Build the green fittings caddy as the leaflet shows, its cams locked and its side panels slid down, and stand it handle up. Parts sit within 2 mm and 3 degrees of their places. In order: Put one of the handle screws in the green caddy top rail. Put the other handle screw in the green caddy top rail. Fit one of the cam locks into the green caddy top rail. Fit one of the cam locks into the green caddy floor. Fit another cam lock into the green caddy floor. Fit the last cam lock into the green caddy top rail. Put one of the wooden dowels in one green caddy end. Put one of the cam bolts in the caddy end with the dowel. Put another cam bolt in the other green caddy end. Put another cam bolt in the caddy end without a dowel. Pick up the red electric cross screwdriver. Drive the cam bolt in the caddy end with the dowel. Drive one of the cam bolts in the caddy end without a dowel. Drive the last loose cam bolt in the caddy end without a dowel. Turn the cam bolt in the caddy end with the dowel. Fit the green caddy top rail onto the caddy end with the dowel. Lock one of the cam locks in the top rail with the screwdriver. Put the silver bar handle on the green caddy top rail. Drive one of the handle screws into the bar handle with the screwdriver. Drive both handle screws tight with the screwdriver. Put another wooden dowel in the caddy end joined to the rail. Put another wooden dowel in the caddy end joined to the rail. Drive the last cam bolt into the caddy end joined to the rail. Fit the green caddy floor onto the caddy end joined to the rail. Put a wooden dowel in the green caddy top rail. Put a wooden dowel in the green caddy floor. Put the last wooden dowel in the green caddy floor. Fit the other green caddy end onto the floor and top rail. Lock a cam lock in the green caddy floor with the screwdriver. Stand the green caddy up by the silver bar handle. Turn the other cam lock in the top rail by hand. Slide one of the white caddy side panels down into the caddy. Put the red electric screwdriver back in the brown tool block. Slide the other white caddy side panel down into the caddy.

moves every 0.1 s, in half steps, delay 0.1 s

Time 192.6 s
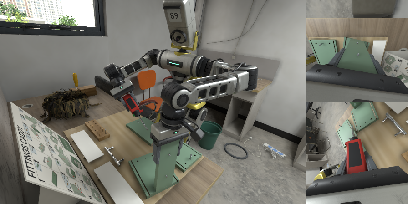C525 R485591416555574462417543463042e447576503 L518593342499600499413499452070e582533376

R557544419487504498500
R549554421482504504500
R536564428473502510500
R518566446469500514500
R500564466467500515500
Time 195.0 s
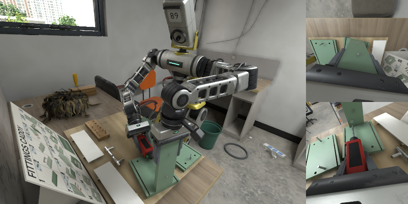C525 R501624381541556427412501452042e468593492 L518593342499600499413499452070e582533376

hold
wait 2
R503498492
R506494483
R507494482
R506498486
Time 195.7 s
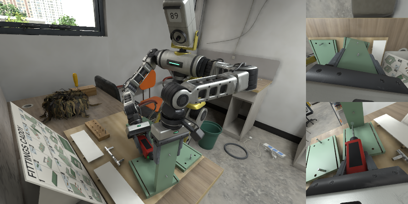C525 R503623379541555427412501452042e469593490 L518593342499600499413499452070e582533376

R504502487497500500500
R503502489
R501502493500500500500
R503500494
R504502493
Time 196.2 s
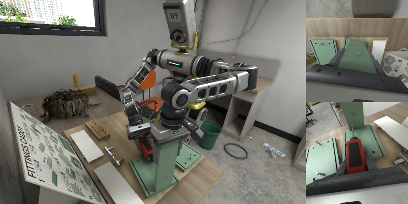C525 R503623377541555427412500452042e470592488 L518593342499600499413499452070e581533376

R504502490
R506502489
R507502487
hold
hold
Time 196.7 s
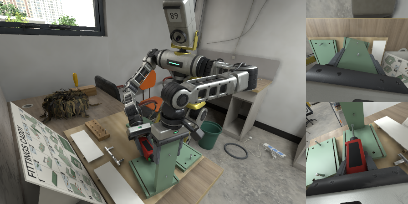C525 R504623377541555427412500452041e471592488 L518593342499600499413499452070e582533376

hold
hold
hold
hold
hold
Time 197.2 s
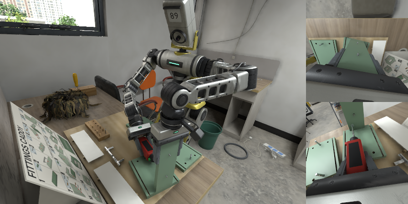C525 R504623377541555427412500452042e471592488 L518593342499600499412499452070e581533376

hold
hold
hold
R507500490
hold
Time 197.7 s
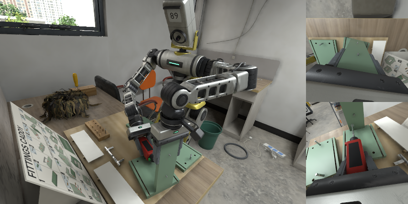C525 R504623377540555427412500452042e471592488 L518593342500600499413499451070e581533376

R506500492
hold
hold
hold
hold
hold
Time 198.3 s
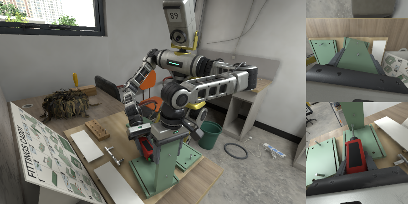C525 R504623376540555427412500452042e471592488 L518593342500600499413499451070e581533376

hold
hold
R501502499
R497504508
R493508518
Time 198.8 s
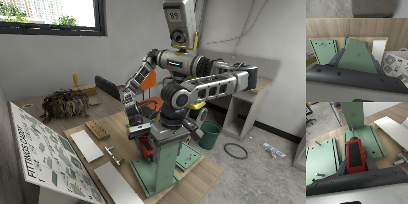C525 R504623377540555427412500452042e470592488 L518593342499600499412499452070e581533376

R490510521503500497500 L503530500501500499500
R493508513
hold
hold
hold
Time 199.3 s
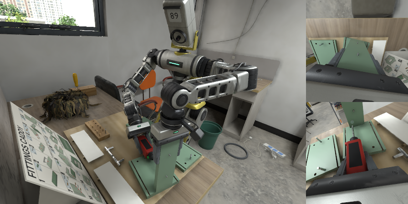C525 R502624381541555427412502452042e469593491 L518593342499600499412499452070e581533376

hold
hold
hold
R486488520
R476470538
R478440532499500499500
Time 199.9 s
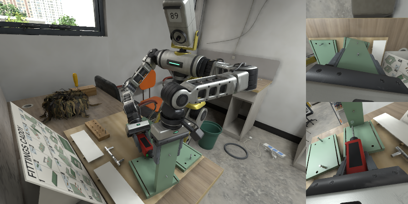C525 R500622384540555427412501452042e467593493 L518593342499600499412499452070e581533376

R490412515
R496396504
R493396504500498500500
R483402517
R469416534
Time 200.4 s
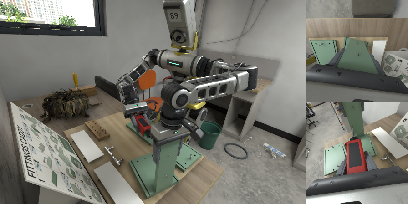C525 R498598388541555427413501451042e459587496 L518593342499600499412499452070e581533376

R451442553499500499500
R438468569
R433490577
R431502578
R431506578499498499500
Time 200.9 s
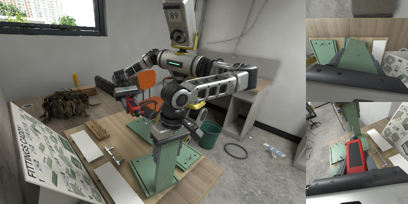C525 R483586406541554427413501452042e448582510 L518593342499600499412499452070e581533376

R431506578
R431506578
R431506578
R431506578
R431506578
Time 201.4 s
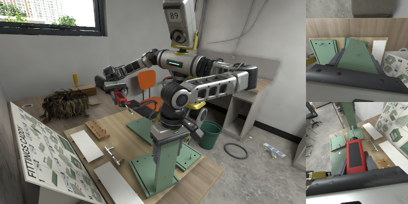C525 R465587428542553426413501451042e444579534 L518593342499600499412499452070e581533376

R431506578500498500500
R430506580
R430504580
R430506580
R428506578
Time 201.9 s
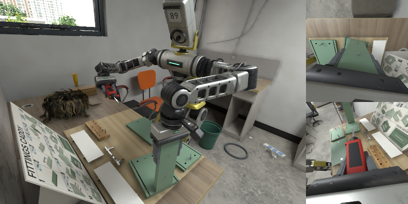C525 R447588450543553427413501450042e446572555 L518593342499600499412499452070e581533376

R428506578499500499500
R430504580
R430506580
R430506580
R430506580
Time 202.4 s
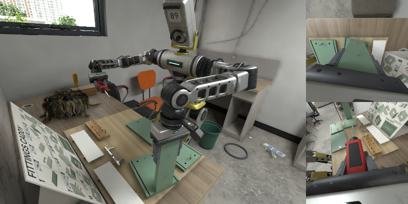C525 R429589472543552426413501450042e449564568 L518593342499600499412499452070e581533376

R430504580500500500500
R430504580
R431506578
R436504574
R447504560
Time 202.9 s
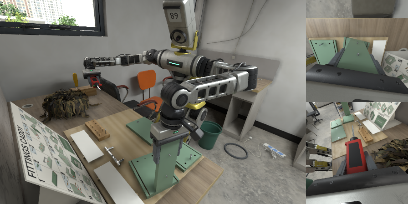C525 R411589494543552426414500450042e450561570 L518593342499600499412499452070e581533376

R461504543500500500500
R477504522
hold
R499502499
hold
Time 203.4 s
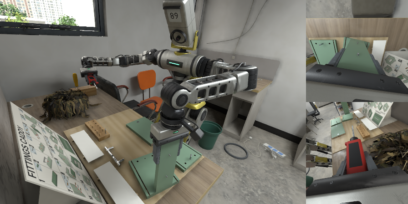C525 R404590502543552426414500450042e448562567 L518593342499600499412499452070e581533376

R499496499
R499482499 L504522499
R499468496 L507516499501500499514
R500460497
R500458500 L507514499
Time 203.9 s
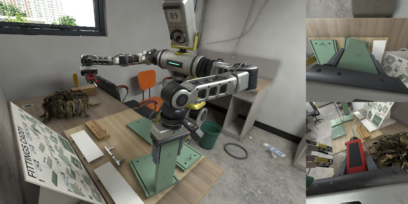C525 R404585502543552426414500450042e448561567 L518593342499600499412499452084e582533376

R500460500
R500466497 L506512500
R501478499 L506494500
L507472499
R500498500 L501448499
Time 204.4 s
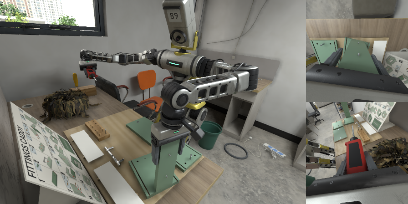C525 R404577501543552426414500450042e447558567 L519592342500600500412500452084e582533376

L500440500
L499442501
L500444500
L500442500
L500444500
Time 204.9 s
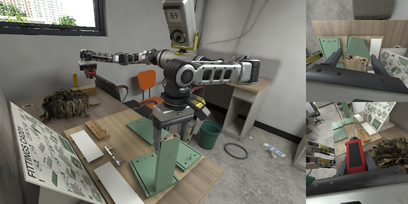C525 R404577502543552426414500450042e447558567 L519576341500600500412500452084e582527377

L500444500
L500444500
L500450500
L500460500
L500478500
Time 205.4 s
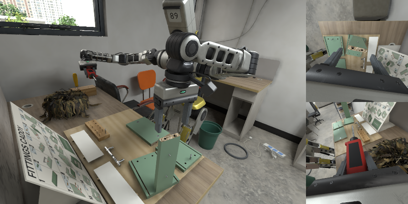C525 R404577502543552426414500450042e447558567 L519561342500600500412500452084e579521379

hold
hold
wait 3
R501496501 L500502500
hold
L500502500
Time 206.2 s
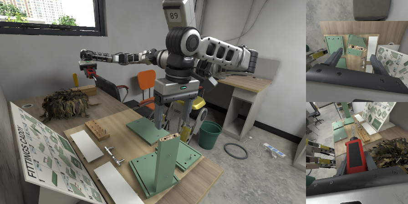C525 R404577502543552426414500450042e447558567 L519560342500600500412500452084e578520380

hold
hold
R501498501 B500500499
B500500490
B500500473
R499500504 L499500501 B500500456
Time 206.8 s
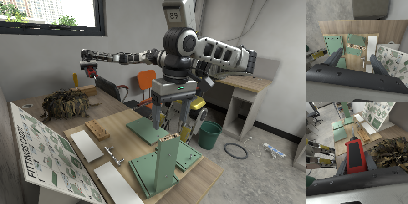C525 R404577505542552425413500451042e448558569 L516560342500600500411500454084e577520379

L497500503 B500500444
R500498503 L497500503 B500500438
B500500438
B500500446
L501500499 B500500460
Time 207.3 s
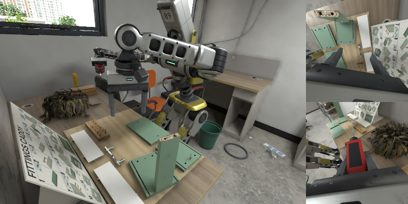C525 R409577538525552418404500471042e465558590 L483560355500600500404500474084e552520378

L503500497 B500500478
R500498497
L504500496
R500498497
hold
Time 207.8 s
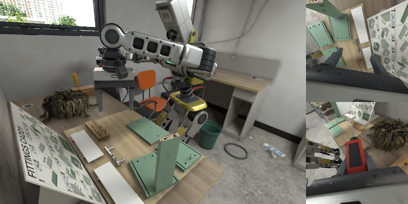C525 R412577546520552417403500477042e472558596 L476560359500600500402500479084e543520378

hold
L499506501499490499460
L497512503499478499460
L494516506496470499460
L496516507496466499479
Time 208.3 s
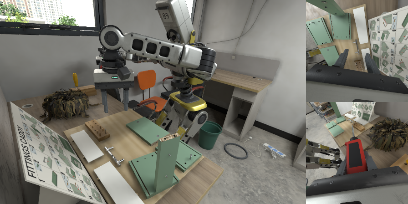C525 R412577546520552417403500477042e472558596 L475561360501600499405500469042e543521378

L496518507496462499500
L494520506496462499500
L494520506496462499500
L496518507496464499500
L496518507496464499500
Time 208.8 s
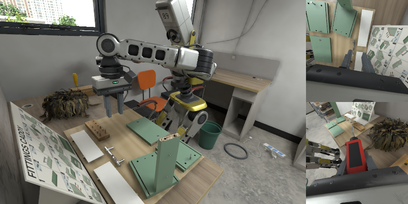C525 R412577546520552417403500477042e472558596 L473566361504600495422500438030e542522379

L494518508496464499500
L494520508496462499500
L493520507494462500500
L494520506494464500500
L496518507496464501500
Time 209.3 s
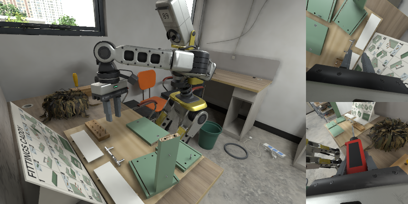C525 R412577546520552417403500477042e472558596 L472572363507599492448497415030e539523380

L496518507496464501500
L496518507494464500500
L494520508494462500500
L494520508493462501500
L494518506493464501500e489500506
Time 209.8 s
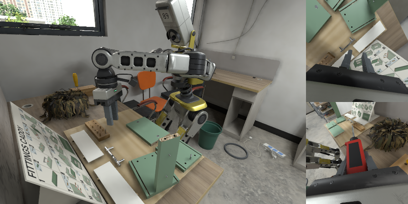C525 R412577546520552417403500477042e472558596 L470577366509599491480493402030e537525380

L494518506493464501500e487498507
L494518508493464501500
L496520510493464501500
L494518508493464501500
L494518508494464503500
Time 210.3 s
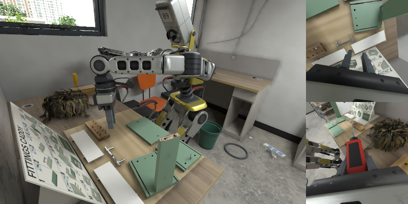C525 R412577546520552417403500477042e472558596 L469582368512598488514486402030e534525382

L496520507493464504500
L496520507491462503500
L496520507491462503500
L494518508491464503500
L494518508491464503500
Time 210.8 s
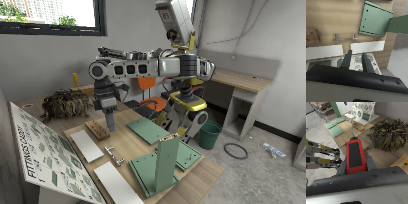C525 R412577546520552417403500477042e472558596 L467587370515598485548480414030e531527383

L494520508493464504500
L496520507493464504500
L496520507490464504500
L494518508490464504500
L496520510491464506500
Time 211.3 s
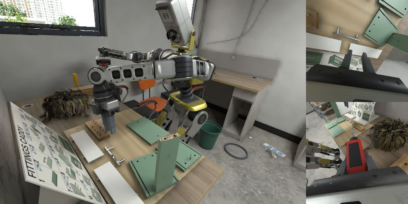C525 R412577546520552417403500477042e472558596 L466593372517597483574476437030e528529385

L494520508491464506500
L494520508491466506500
L494518508491466506500
L497518508490464504500
L497520508490464504500
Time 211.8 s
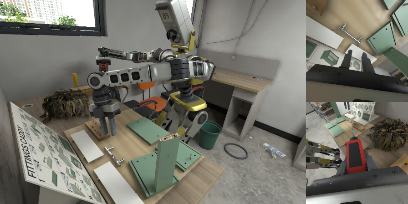C525 R412577546520552417403500477042e472558596 L464598374518596481592476467030e526531386

L496520510490464507500e487500510
L494520508490464507500
L494518508490466507500
L496520510490466507500
L496520510490464507500
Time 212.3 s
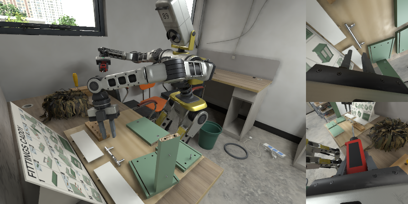C525 R412577546520552417403500477042e472558596 L463603377520596478598480502030e522533389

L496520510490464507500
L494520508490466507500
L496520507491466508500
L496518510491464508500
L496518510489464508500
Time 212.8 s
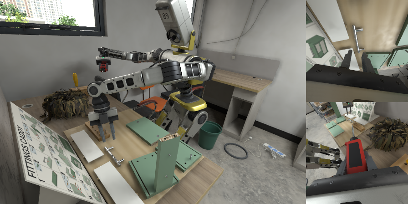C525 R412577546520552417403500477042e472558596 L462609379521595476593489536030e519535391

L496520510489466508500
L496522510490466507500
L496526507490468507500
L497538506494480506500
L500544503497492503500
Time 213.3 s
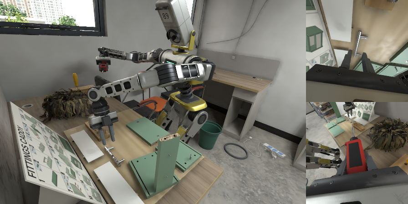C525 R412577546520552417403500477042e472558596 L460615382522594474578499563030e516539394

L500530500
hold
hold
hold
hold
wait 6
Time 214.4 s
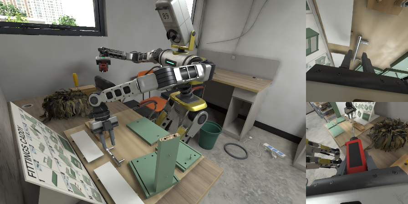C525 R412577546520552417403500477042e472558596 L460620382522594473577500564030e515542395

L499518499500498500500
L497538497501496501500
L499544499
L500534500500500500500
L500522500
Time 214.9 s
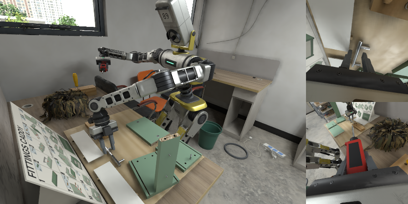C525 R412577546520552417403500477042e472558596 L460628382522594475575500566030e514547397

L500514500
hold
hold
L501506499500500500470
hold
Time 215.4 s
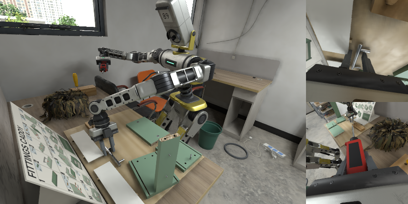C525 R412577546520552417403500477042e472558596 L460629382522594474576500566030e514549398

hold
L501506499
hold
hold
hold
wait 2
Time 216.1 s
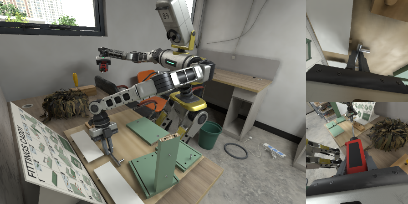C525 R412577546520552417403500477042e472558596 L460629382522594474576500565011e514549398

L501478499
L504448501
L514422511
L529416527
L548432543
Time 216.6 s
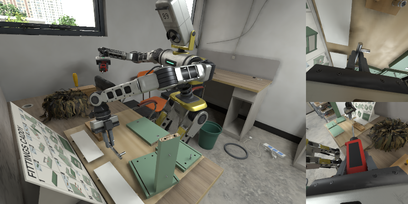C525 R412577546520552417403500477042e472558596 L462618383522594474576501565011e516542394

L560454553
L556470549
L541478536e520470489
L522490520
hold
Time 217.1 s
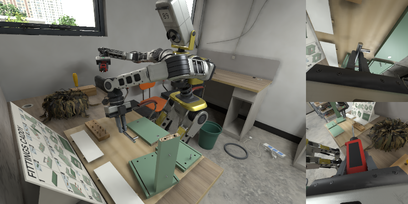C525 R412577546520552417403500477042e472558596 L474608395522594474576501565011e525529387

hold
L500498500
L500498500 B500500501
B500500510
B500500526
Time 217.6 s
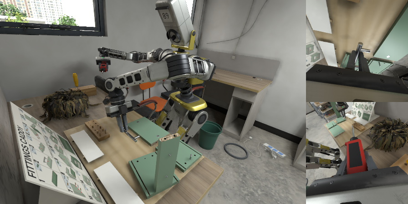C525 R411577545520552417403500476042e472558596 L475608395522594474575500566011e526529387

R500498497 L501500499 B500500543
L503500497 B500500556
R500498497 B500500563
B500500563
B500500557
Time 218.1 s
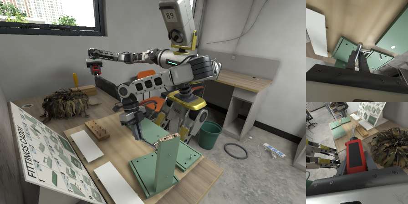C525 R405577517536552422409500459042e457558581 L496608381527594479562500579011e545529383

B500500545
B500500529
R500498503 L499498501
R500498506
hold
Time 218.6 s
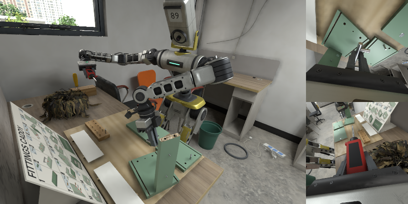C525 R404577499545552427414501448042e446558565 L510608375529594482552500585011e562529382

hold
L500500500
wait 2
L503498500
L518496496500496508500
L537494489500490520500
L554494486501486527500
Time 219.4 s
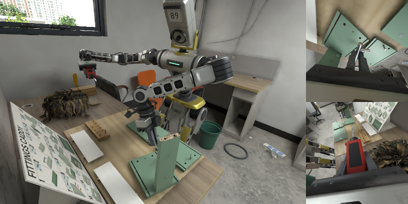C525 R404577500544552427414501448042e446558566 L511607375527595482551501586011e563528382

L561492485502484531500
L564490485502484531500
L564488485502484531500
L562490484501484533500
L558490482501484533500
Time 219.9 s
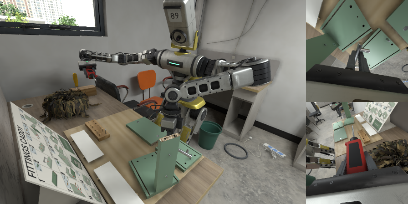C525 R404577500544552427414500448042e446558566 L527605371501599486536513592011e595528378

L554488481501484533500
L550488479501484533500
L545488478501484533500
L540488475501484533500
L536488471501484533500
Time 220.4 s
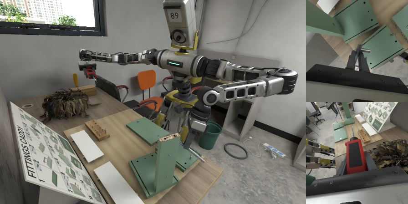C525 R404577500544552427414500448042e446558566 L541602365472595485517520596011e626537387

L531488469501484533500
L526488469501484533500
L522488468501484533500
L516488465501484533500
L515486463502484534500
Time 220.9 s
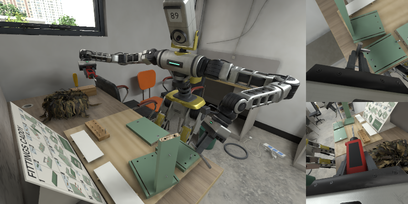C525 R404577500544552427414500448042e446558566 L549599357447583480495521598011e643546400

L515486463502484534500
L513486462500484534500
L503486460500484534500
L492486457501484533500e500492497
L469488449501484533500e481478472
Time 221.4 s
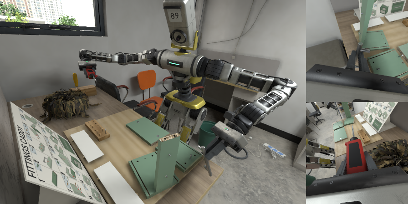C525 R404577500544552427414500448042e446558566 L552595347428562471475515596011e648550407

L450490443502484531500e462476453
L448492450501488524500
L457494464498492516500
L461494471500494511500
L461496471500496511500
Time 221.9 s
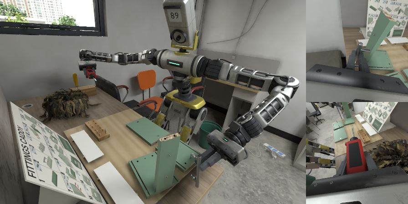C525 R404577500544552427414500448042e446558566 L541593334419544462460506592011e640545397

L456498473500494511500
L449498477501494513500
L445496481500494514500
L456498498501496510500
L470498518
